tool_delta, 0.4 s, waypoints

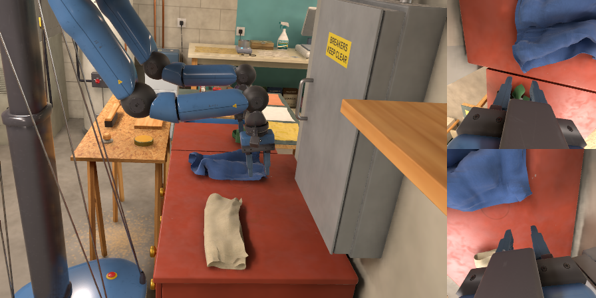R 139 537 1085, 14 99 1, 99 -14 5, 39. L 125 536 1369, 14 99 1, -99 14 -5, 40. Base. Camera 1530, 2 40 92, 100 -6 0

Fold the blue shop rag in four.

R509450485499500500512 L505551484501500500512 B500500500
